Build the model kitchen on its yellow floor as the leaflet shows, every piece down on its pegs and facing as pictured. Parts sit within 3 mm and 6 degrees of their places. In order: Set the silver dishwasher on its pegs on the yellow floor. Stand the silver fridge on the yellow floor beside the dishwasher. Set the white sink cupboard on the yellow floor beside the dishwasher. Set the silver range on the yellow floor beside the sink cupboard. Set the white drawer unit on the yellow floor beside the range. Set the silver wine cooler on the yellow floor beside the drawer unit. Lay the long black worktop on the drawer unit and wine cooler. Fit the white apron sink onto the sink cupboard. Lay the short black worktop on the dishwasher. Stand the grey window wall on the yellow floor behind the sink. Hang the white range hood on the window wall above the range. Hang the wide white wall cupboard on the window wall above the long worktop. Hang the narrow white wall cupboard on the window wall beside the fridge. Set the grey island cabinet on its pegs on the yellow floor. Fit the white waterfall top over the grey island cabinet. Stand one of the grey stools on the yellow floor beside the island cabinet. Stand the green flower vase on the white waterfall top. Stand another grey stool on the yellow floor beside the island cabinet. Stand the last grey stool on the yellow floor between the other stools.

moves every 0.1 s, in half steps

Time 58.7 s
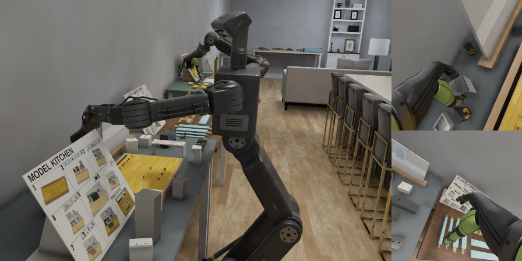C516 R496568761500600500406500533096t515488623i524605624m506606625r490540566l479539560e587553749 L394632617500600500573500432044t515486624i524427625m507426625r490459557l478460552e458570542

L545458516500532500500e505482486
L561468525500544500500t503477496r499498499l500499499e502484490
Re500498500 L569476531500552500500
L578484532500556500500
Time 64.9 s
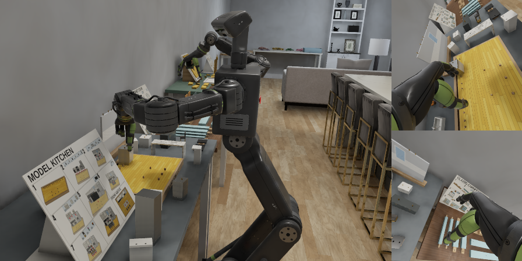C516 R496568760500600500406500533096t515488623i524605624m506606625r490540566l479539560e587552749 L442615599499600500518500402075t515499624i524408626m507408625r490460566l479461559e479564512

L537488380500464497500
L534484378500464500500
L536488379500466500500
L535488380500466497500
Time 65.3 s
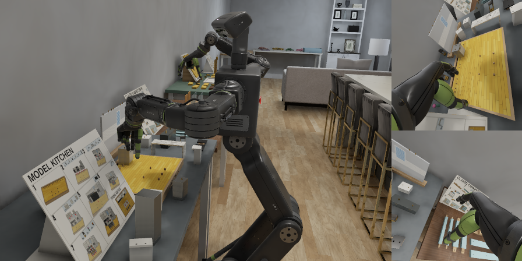C516 R496568760500600500406500533096t515488623i524605624m506606625r490540566l479539560e587553750 L450612572499600500544501410075t515499624i524408626m507408625r490460566l479461559e507562497

L535488380500466497500
L535488380498466499500e631494484
L536486379498464499500e624500496
L536488379498464499500
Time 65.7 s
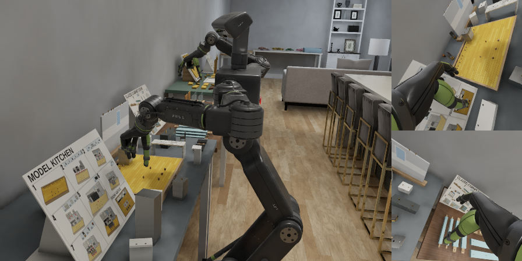C516 R496568760500600500406500533096t515488623i524605624m506606625r490540566l479539560e587553750 L458609546499600500567500426075t515499624i524408626m507408625r490460566l479461559e536560493

L533488379500464500500
L532488381501466498500
L532488381498466499500
L533488382498466499500e567504522
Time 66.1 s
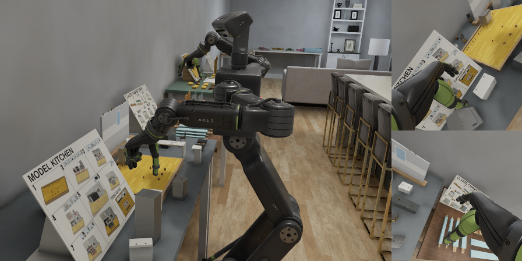C516 R496568760500600500406500533096t515488623i524605624m506606625r490540566l479539560e587553750 L464607523499600500582501443075t515499624i524408626m507408625r490460566l479461559e557559497

L532492388498468499500e554508521
L526500403500472500500
L520508426500478500500
L512514452498484499500
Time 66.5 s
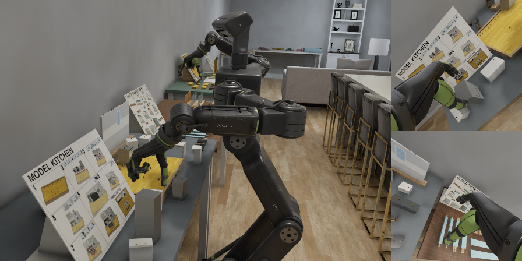C516 R496568760500600500406500533096t515488623i524605624m506606625r490540566l479539560e587553750 L471607502499600501592501462075t515499624i524408626m507408625r490460566l479461559e566561501

L504516473498492499500
L500512490
hold
hold
L499500502
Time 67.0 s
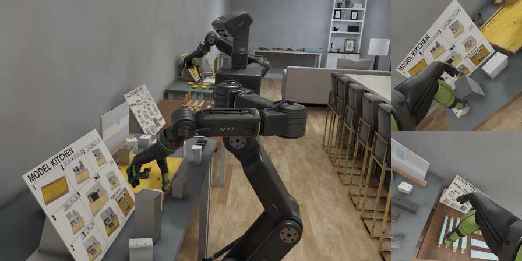C516 R496568760500600500406500533096t515488623i524605624m506606625r490540566l479539560e587553750 L472610498499600500594501465075t515499624i524408626m507408625r490460566l479461559e567561501

hold
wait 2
L496500502
L495500504
L495500504
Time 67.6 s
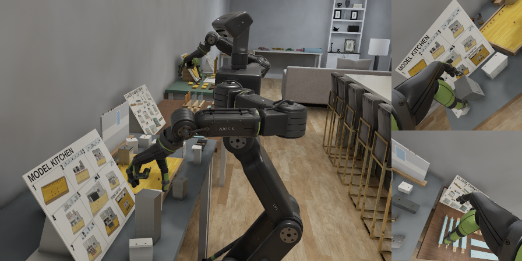C516 R496568760500600500406500533096t515488623i524605624m506606625r490540566l479539560e587553750 L472610498500600500594500465075t515499624i524408626m507408625r490460566l479461559e567561501

hold
L496500502
hold
L497500500t500499500i500499500m500501500
L496504499500498500500t500495500i500503500m500505500
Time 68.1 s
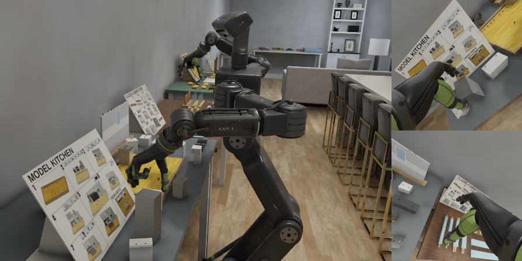C516 R496568760500600500406500533096t515488623i524605624m506606625r490540566l479539560e587553750 L471610499499600500594501465075t515498624i524408626m507409625r490460566l479461559e566561501

L496510499
L494522501t500495500m500505500
L493532500t499495500i500503500m500505500
L493532500t499495500m500505500
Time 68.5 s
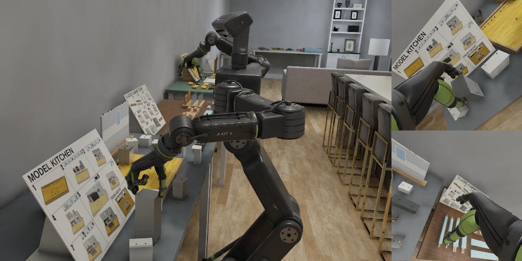C516 R496568760500600500406500533096t515488623i524605624m506606625r490540566l479539560e587553750 L470616499500600500594500466063t515492624i523412626m507416625r490460566l479461559e565561501

L496524499t500496500i500503500m500505500
L497514500t500501500i500503500m500505500
Lm500502500
Li500503500m500499500
Li500503500m500499500
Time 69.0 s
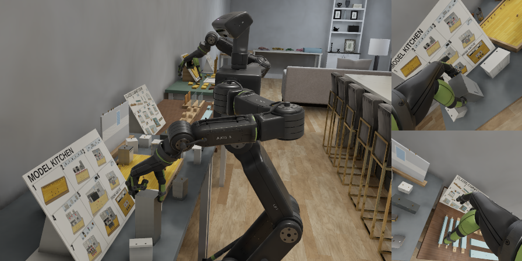C516 R496568760500600500406500533096t515488623i524605624m506606625r490540566l479539560e587553750 L470618498499600500594501466060t515493624i523416626m507418625r490460566l479461559e565562501

Li500504500
Li500504500
Li500504500
Li500501500
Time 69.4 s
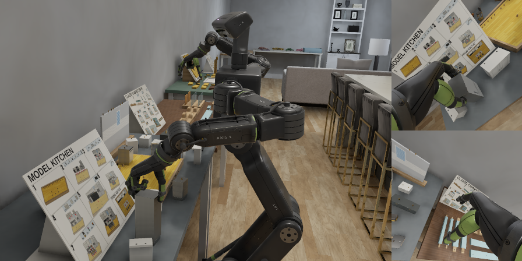C516 R496568760500600500406500533096t515488623i524605624m506606625r490540566l479539560e587553750 L470618498499600500594501466059t515493624i523420626m507418625r490460566l479461559e565562501

Lt501491500i500503499m500504499r500500499
Lt501483499i500507499m500508498r500500497l500499498
Lt501477498i499511499m499511498l501500497
Li499511499r500500497l501499497
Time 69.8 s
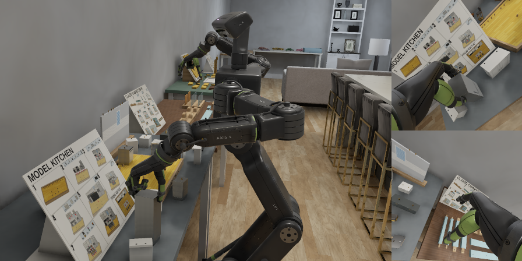C516 R496568760500600500406500533096t515488623i524605624m506606625r490540566l479539560e587553750 L470618498499600500594501466055t515490624i524420626m506420625r490460563l479461557e565562501

Lt501477497i499513498m499512498r500500497l501499497
hold
L499496502t502477497r500500497l500500498
L499490502l500500498
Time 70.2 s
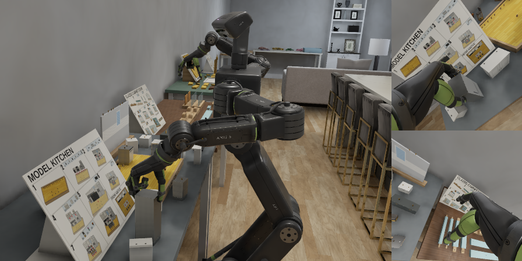C516 R496568760500600500406500533096t515488623i524605624m506606625r490540566l479539560e587553750 L470618499500600500594500466054t515490625i523421625m506421625r490460560l479460554e565562501

L497474500r500499497l500500498
L497452500
L499430502r500499498l500499498e503498500
L499414502
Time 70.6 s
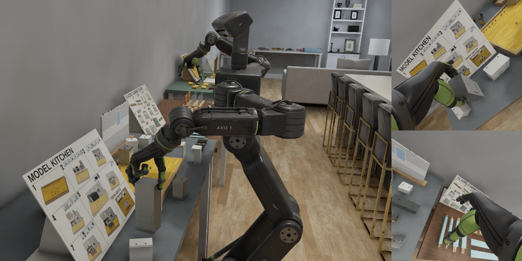C516 R496568760500600500406500533096t515488623i524605624m506606625r490540566l479539560e587553750 L470609498499600500594501466054t515490625i523421625m506421625r490459558l479460552e565561501

L495412511500502500500
L491422528501508498500t501477497r499499499l500499499
L485440553501514498500
L478460580500520500500
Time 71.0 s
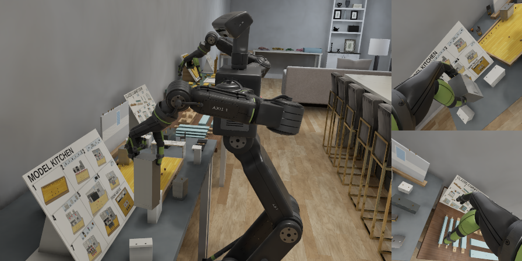C516 R496568760500600500406500533096t515488623i524605624m506606625r490540566l479539560e587553750 L468592507500600500591500459054t515490625i523421625m506421625r490458556l478458551e563558500

L472476600500526500500
L469486615500530500500
L469492622500532500500
L469494625501532498500e420506478
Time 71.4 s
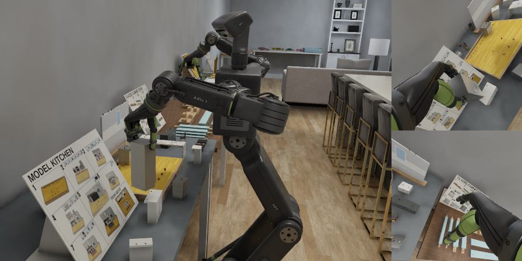C516 R496568760500600500406500533096t515488623i524605624m506606625r490540566l479539560e587553750 L462589532500600500579500439054t515490625i523421625m506421625r490458556l478458551e552557496

L468494624501532498500
L468492624502532501500
L469494622502532501500
L470494620500532500500
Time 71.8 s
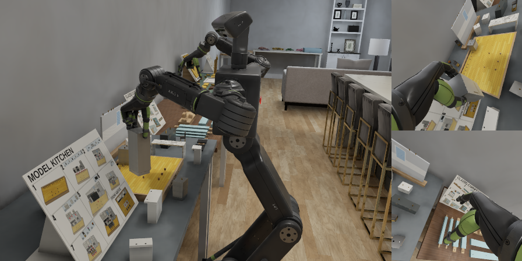C516 R496568760500600500406500533096t515488623i524605624m506606625r490540566l479539560e587553750 L456588559500600500562500422054t515490625i523421625m506421625r490458556l478458551e529558493

L470492623500532500500
L470492620502530501500
L470492620502530501500
L470492623502532501500e363508563
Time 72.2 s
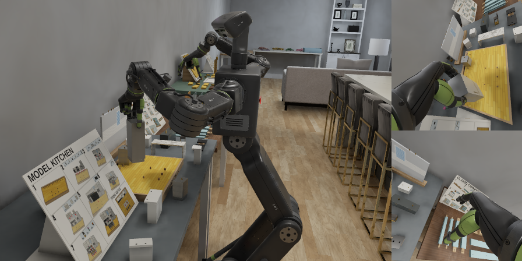C516 R496568760500600500406500533096t515488623i524605624m506606625r490540566l479539560e587553749 L450587582500600500545500411054t515490625i523421625m506421625r490458556l478458551e498561500

L471492621502532501500e374502576
L473492623502532501500e385500585
L475492619500532500500e395500595
L473492620500532500500e406500603
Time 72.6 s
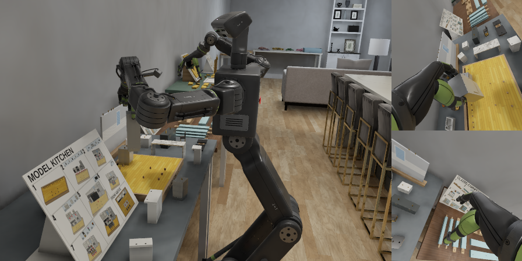C516 R496568761500600500406500533096t515488623i524605624m506606625r490540566l479539560e587553750 L443586609500600499522499402054t515490625i523421625m506421625r490458556l478458551e472561519

L473492620502532501500e418498611
L474492618502532501500e430496615
L474496614502530501500e444498615
L477502606502528501500e458500610
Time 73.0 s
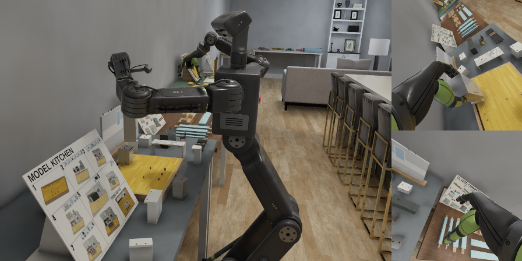C516 R496568761500600500406500533096t515488623i524605624m506606625r490540566l479539560e587552749 L437585636501600499498499400054t515490625i523421625m506421625r490458556l478458551e456560544

L482518585502524501500e474506587
L489538558502516501500
L494554530502508501500
L498566510502504501500
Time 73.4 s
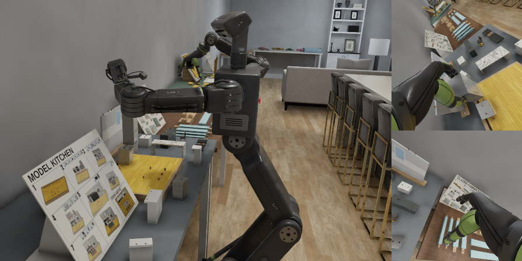C516 R496568761500600500406500533096t515488623i524605624m506606625r490540566l479539560e587553749 L434595651501600500484500401054t515490625i523421625m506421625r490458556l478458551e453564559

L500566500
L502552497
L502534497
L502518497t500477497m501511498r500499499
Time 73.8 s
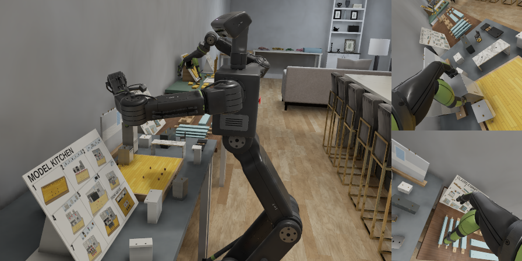C516 R496568761500600500406500533096t515488623i524605624m506606625r490540566l479539560e587553750 L433606651500600500484500401054t515490625i524421625m506421625r490458556l478458551e453571559

hold
L501498498
hold
hold
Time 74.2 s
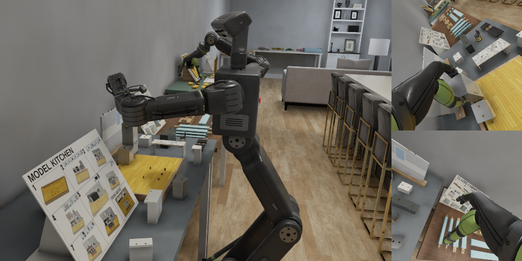C516 R496568761500600500406500533096t515488623i524605624m506606625r490540566l479539560e587553749 L433607651500600500484500401054t514490625i524421625m507420626r490457556l478458551e453572559

hold
hold
hold
Lt502477497m499511497
L502496497
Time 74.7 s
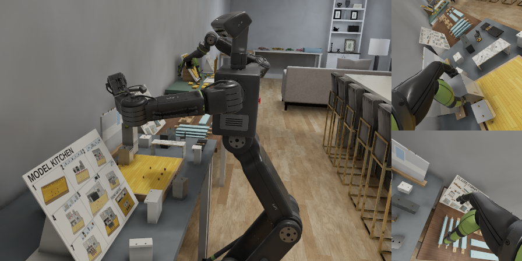C516 R496568761500600500406500533096t515488623i524605624m506606625r490540566l479539560e587553749 L433607651500600500484500401054t514490625i524421625m507420626r490457556l478458551e453572559

hold
hold
hold
Lt503477497
L505494496
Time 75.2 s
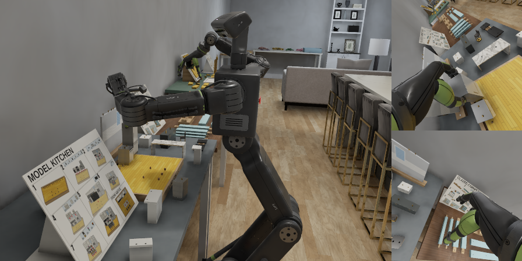C516 R496568761500600500406500533096t515488623i524605624m506606625r490540566l479539560e587553749 L433607651500600500484500401054t515490625i524421625m507421625r490457556l478458551e453572558

L506494495
hold
hold
hold
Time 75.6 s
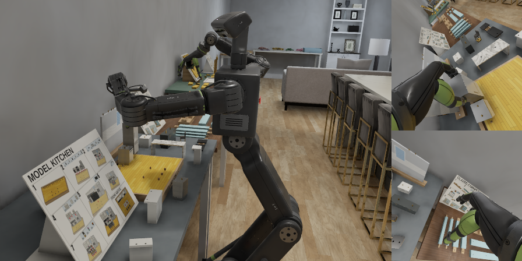C516 R496568761500600500406500533096t515488623i524605624m506606625r490540566l479539560e587553749 L434607650500600500484500401054t515491625i524421625m507421625r490457555l478458551e453571558

L502498497
L502498494500500503500
L502498490
L504498488500500503500
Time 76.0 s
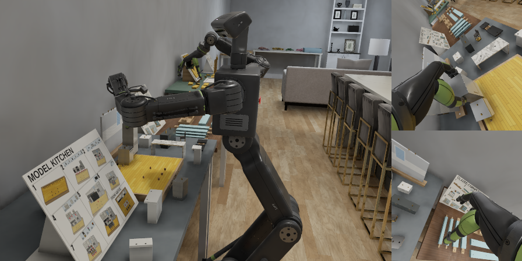C516 R496568761500600500406500533096t515488623i524605624m506606625r490540566l479539560e587553749 L434607649499600500484500401054t515491625i524421625m507421625r490457555l478458551e454572557

L505500489500500503500
L504502491500498503500
L502504494
L502506497
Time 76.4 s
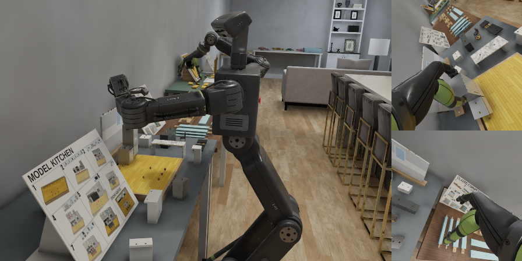C516 R496568761500600500406500533096t515488623i524605624m506606625r490540566l479539560e587553749 L434608648498600500485500401054t515491625i524421625m507421625r490457555l478458551e454572555

L501508498
L502510497
L502508497
L502504497
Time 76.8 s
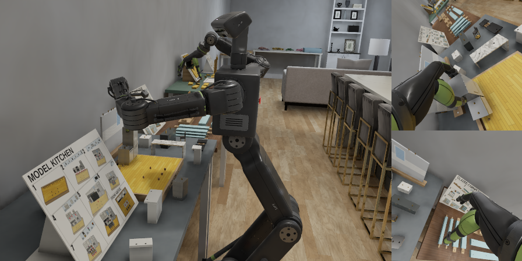C516 R496568761500600500406500533096t515488623i524605624m506606625r490540566l479539560e587553749 L434611648498600500485500401054t515491625i524421625m507421625r490457555l478458551e454574555

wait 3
L502498497t500488499i499506500m500505499
Lt499500500i500501500m500501500
Lt500502500i500498500m500498500
Lt500504500i500496500m500496500
Lt501508500i500488500m500489500r500501502l500501501
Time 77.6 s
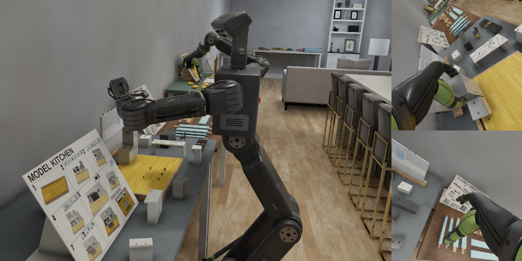C516 R496568761500600500406500533096t515488623i524605624m506606625r490540566l479539560e587553750 L434611648497600500485500401061t515494625i524417626m507417625r490457556l478458551e454574555

Lt500507500i500489500m500489500r500502506l501502505
L501498498t500502500i500493500m500493500r500501504l500501504
Li500499500m499498500r500503504l501502504
Lr500501505l501501504
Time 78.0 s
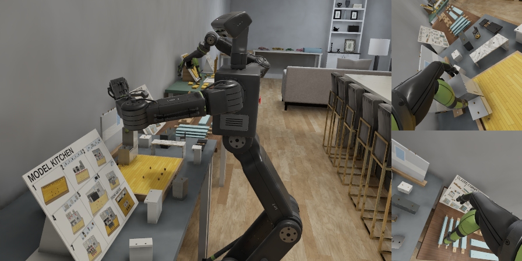C516 R496568761500600500406500533096t515488623i524605624m506606625r490540566l479539560e587553750 L434611648498600500485500401075t515498625i524408626m507408625r490459560l478460555e454574555

Lm500501500l501501504
hold
Lr500500502
Ll500500501
R497502493t500511501i500485501m500488500 L501496498r500500501
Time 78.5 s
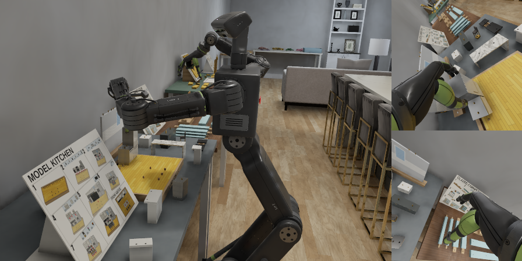C516 R496568761500600500406500533096t515488623i524605624m506606625r490540566l479539560e587553750 L434611648497600500485500401073t515497625i524409626m507409625r490460566l479461559e454574555

R490510486500498500500 L501492498
R477526474t500513501i500487500m500488500 L502480497
R461542461500496500500t500511500i500497500m500490500 L502466494e498478496
R448558449500494500500t500506500i500496500m500495500 L503454482502496501500
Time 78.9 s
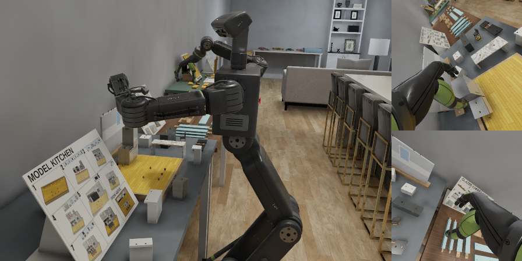C516 R489576755501600500405501530071t515504624i524590625m506590625r490540566l479539560e585553751 L434606648497600500485500401073t515497625i524409626m507409625r490460566l478461560e454571555

R437570439500492500500t500504500i500497500m500495500 L507446466500488500500
R432576433502492501500t500507500i500495500r500501499l500500499 L511448439500478500500
R430576432500492503500t500501500i499500500m501500500r500501500 L513454414500468500500
R430574432499492502500i500501500m500499500 L517462395501462498500
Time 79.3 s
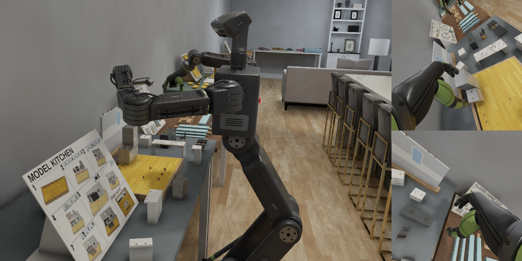C516 R473593741500600500403500525063t515508624i523586626m506588625r490540566l478539559e573555756 L436596633497600500505500400073t515497625i524409626m507409625r490460566l478461560e458566542

R432574433499492502500t500498500i500501500 L520466384501458498500e557478391
R434574434500492503500m500499500l500500501e453528511 L521472383498458499500e566476398
R433576436500492500500e404542511 L522472381498456499500
R428576435501494498500e392548505 L519470382500456500500
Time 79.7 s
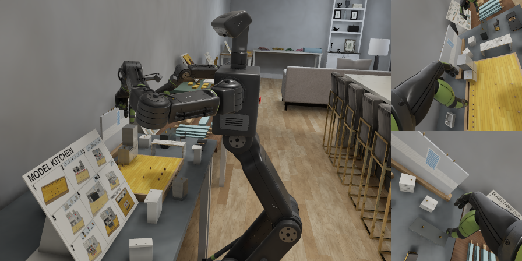C516 R458611726501600499402501519065t515507624i524587625m506587625r490541566l478539560e553562760 L441589607497600500537501407073t515497625i524409626m507409625r490460566l478461560e472562519

R429580434500494500500e395556493 L519474382500458497500
R435572440500494503500 L519470382500458497500
R446572448502494501500 L519470382500456497500
R460562460502494501500 L520470380500456500500
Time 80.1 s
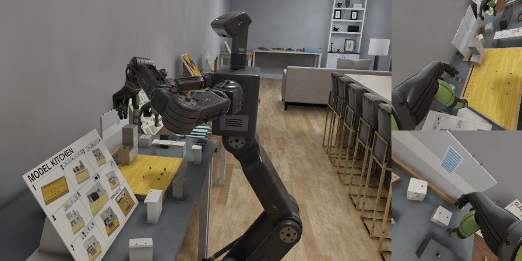C516 R446626715501600500401500515065t515507624i524587625m506587625r490541566l478539560e533574757 L444584585499600500562501422073t515497625i524409626m507409625r490460566l478461560e494560502

R474550475 L522470381500456500500
R486534488 L521470383498456499500
R495518497499500502500 L521470383498456499500
L520470384498458499500
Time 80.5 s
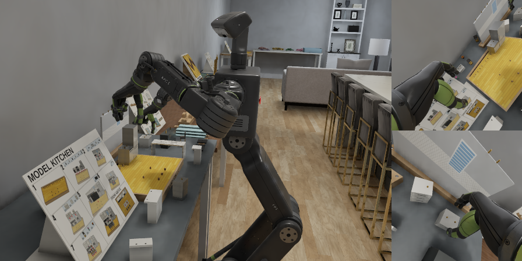C516 R442634711500600500401500513065t515507624i524587625m506587625r490541566l478539560e528579755 L448578558499600500585501447073t515497625i524409626m507409625r490460566l478461560e517559494

R502500501 L520470384500458500500
L520472384501456498500e567506495
L521472383500456497500e557512498
R502498501 L518472391498460499500e546508500
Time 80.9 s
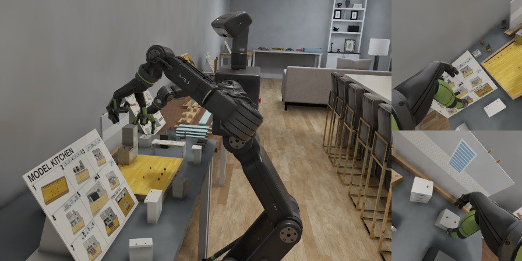C516 R442634711500600500401500513065t515507624i524587625m506587625r490541566l478539560e528579755 L453571529500600500598500481073t515497625i524409626m507409625r490460566l478461560e534560493

L516476404498464499500e535504502
L513480426499470502500
L509486452499480502500
L506492475498490499500
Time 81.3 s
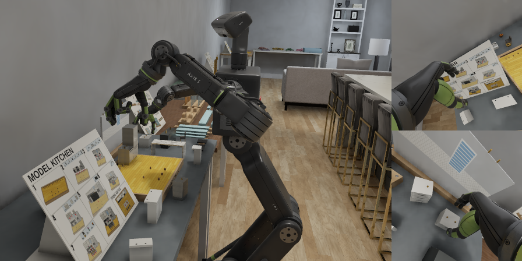C516 R442634711500600500401500513065t515507624i524587625m506587625r490541566l478539560e528579755 L455568515499600500600501500073t515497625i524409626m507409625r490460566l478461560e540560493

L502496490
hold
hold
hold
hold
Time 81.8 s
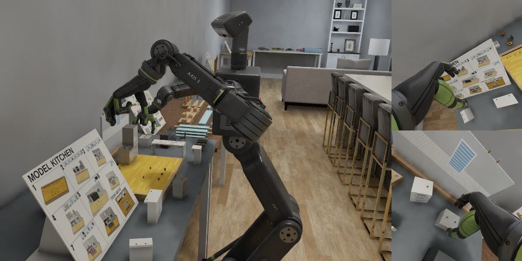C516 R442634711500600500401500513065t515507624i524587625m506587625r490541566l478539560e528579755 L455568514500600500600500501073t515497625i524409626m507409625r490460566l478461560e540560493

L502498504
R500500503 L503498507
hold
hold
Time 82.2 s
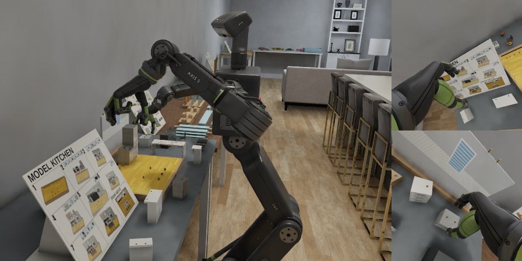C516 R441634711500600500401500513065t515507624i524587625m506587625r490541566l478539560e528579755 L455568514500600500600500501073t515497625i524409626m507409625r490460566l478461560e540560493

hold
R503506502t500505500i500495500m500495500
R504516505
R503528507501500498500i500495500m500495500
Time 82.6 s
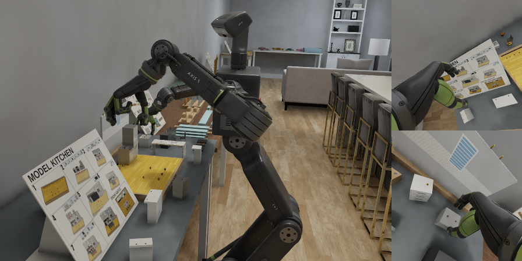C516 R442637712500600500401500513056t515511624i524582625m506583625r490541566l478539560e528579755 L455568514500600500600500501073t515497625i524409626m507409625r490460566l478461560e540560493

R503538507t500504500i500495500m500495500
R502534504t500504500i500495500m500495500
R502522501t500504500i500495500m500495500
R502510501t500499500i500495500m500495500
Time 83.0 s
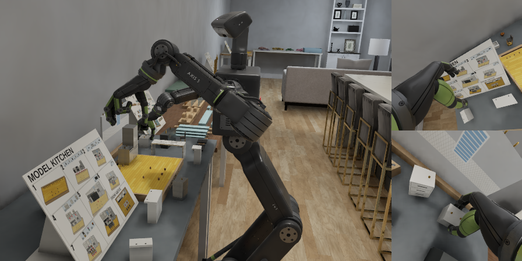C516 R442643712501600501401501513049t515514624i524578626m506578625r490541566l478539560e528582754 L455568514500600500600500501073t515497625i524409626m507409625r490460566l478461560e540560493

Ri500499500m500495500
Rt500508499i500497499m500497499r500500499l501500499
Rt501518498i499494499m500495498r500500497l501500497
Rt502525495i499490498m500493497
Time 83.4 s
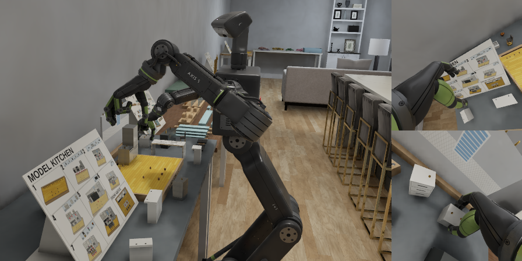C516 R442644712501600501401501513046t515515624i524576625m506576625r490541565l479539559e528582754 L455568514500600500600500501073t515497625i524409626m507409625r490460566l478461560e540560493

Rt501522496m500491498r500500497l501500497
Rt501522496i499488498m500489497r500500497l501500497
hold
Rr500500497l500500498
Rt502522496r500500497l500500498
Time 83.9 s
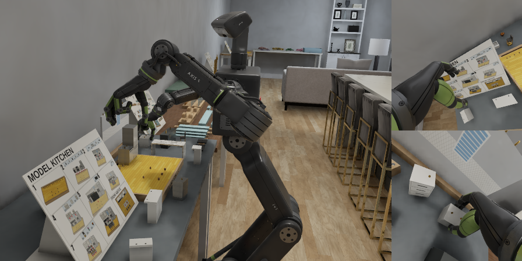C516 R442644712501600501401501513045t515516624i524576625m507576625r490540561l479539555e528582754 L455568514500600500600500501073t515497625i524409626m507409625r490460566l478461560e540560493

hold
Rr500501497l500501498
hold
R502496501
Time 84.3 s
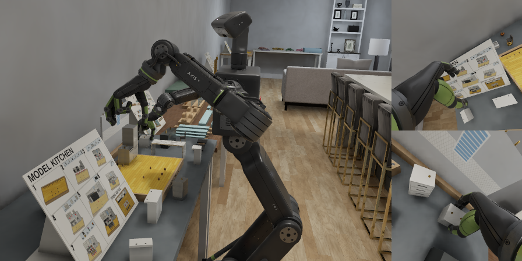C516 R442644712501600501401501513045t515516624i524576625m507576625r491541557l479540552e528582754 L455568514500600500600500501073t515497625i524409626m507409625r490460566l478461560e540560493

R502490501r499501499l500501499
R502482501
R503462500
R503442500r500501499l500501499
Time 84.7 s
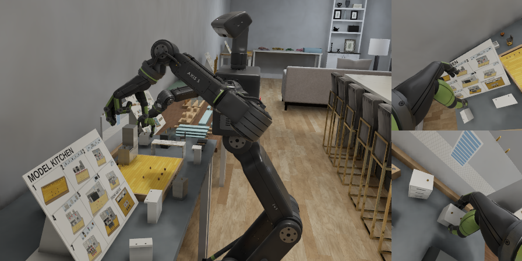C516 R442640712501600500401501513045t515516624i524576625m507576625r490542557l478541551e528581755 L455568515500600500600500501073t515497625i524409626m507409625r490460566l478461560e540560493

R502422501
R502406501500502500500
R502400501
R500400500e494466505
